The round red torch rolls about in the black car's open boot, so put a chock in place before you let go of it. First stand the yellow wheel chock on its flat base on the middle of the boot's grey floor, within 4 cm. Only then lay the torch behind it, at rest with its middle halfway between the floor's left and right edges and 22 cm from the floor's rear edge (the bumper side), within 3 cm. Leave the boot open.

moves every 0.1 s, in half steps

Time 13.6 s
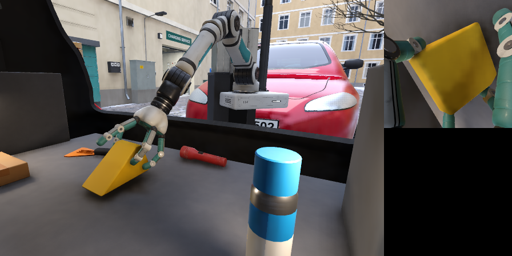C513 R457550381451578461583529453081t500442646i589471645m528540647r479532647l410470645e533446478

hold
hold
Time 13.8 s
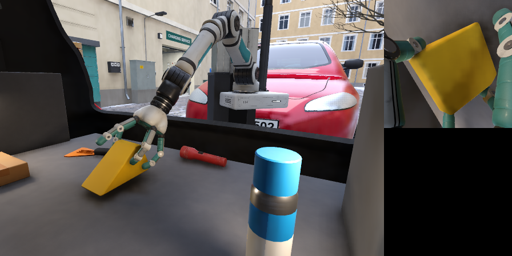C513 R457550381451578461583529453081t500442646i589471645m528540647r479532647l410470645e533445478

hold
R504510500
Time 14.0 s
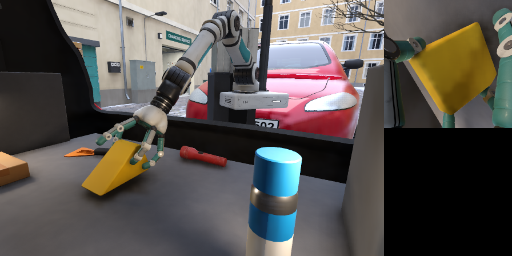C513 R457550381451578461583529453081t500441646i589471645m528540647r479532647l410470645e533445478

R506524499
R506528499500500502500t500516498m495487497r503480492
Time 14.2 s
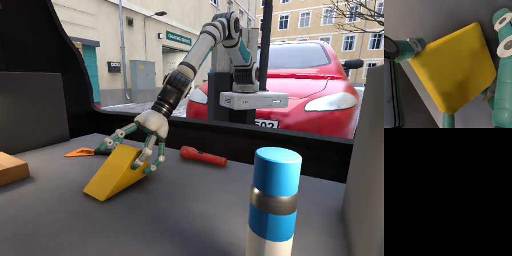C513 R458554381451578462583529453081t500441646i589471645m528540647r479532647l410470645e533447477

R504516498
R504506500
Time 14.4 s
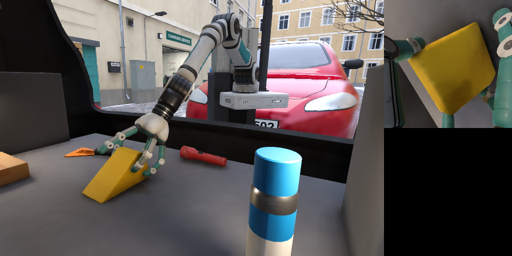C513 R458555381451578461583529453081t500441646i589470645m527540646r478531647l410470645e533448477

hold
hold
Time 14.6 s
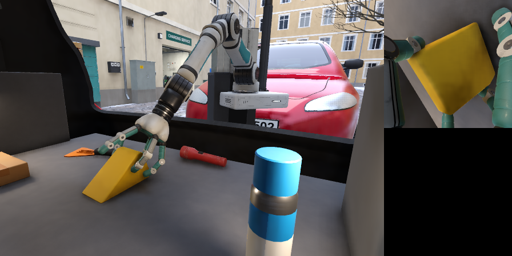C513 R458555381451578461583529453081t500440646i588470645m527539646r478530647l410470645e533449476

R500502500t500513499m497491498r505488495
R500500500t500504500m499497500r501495499
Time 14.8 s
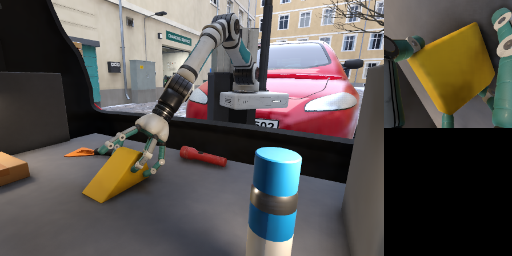C513 R458556381451578462583530453081t500440646i588470645m527539646r478531647l410470645e533449476

Rt500501500m501500500r500501500
R502498500t500500501m501501500
Rt500501500m501501500r499501500
R502496502t500501500m501501500r499501500
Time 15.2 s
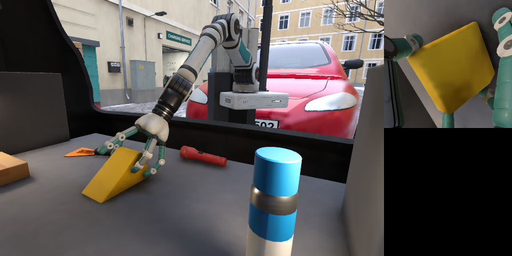C513 R458555380451578462583530453085t500437646i589470645m527541647r477532647l410470645e533449476

Rt500499500m502503500r498502500
R502494502t500495500i508498496m506507500r495507500l493498496
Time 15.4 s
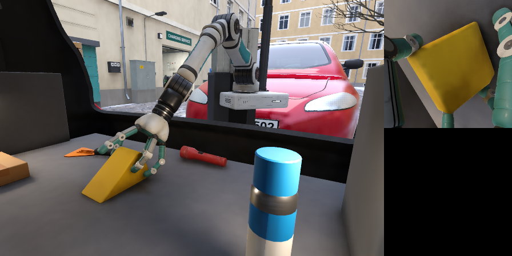C513 R458555380451578461583529453087t500436646i589471645m528541647r476533647l410470645e533449477

R502494500500500500500t500491500i511497494m508509500r491512500l487496492
Rt500488500i517495490m509510500r489516500l487496492
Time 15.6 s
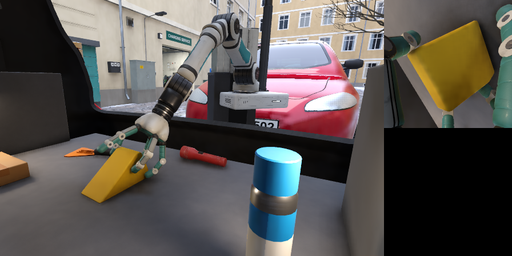C513 R458555380451578461583529453099t500431646i595469642m532546647r473538647l404469642e533448477

Rt500486500i515495489m508510500r487517500l487496491
Rt500493500i512496491r490513500l489497491
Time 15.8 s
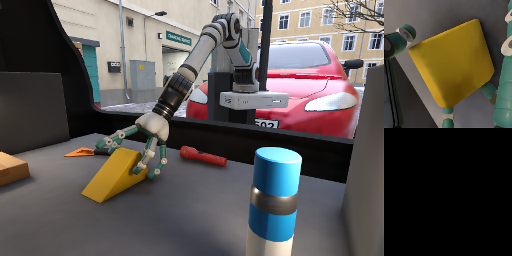C513 R458555380451578461583529453118t500422646i605466636m537552647r465548647l396466637e533449477

Rt500501500i507498494r494508499
Rt500505500i504499496l495498495
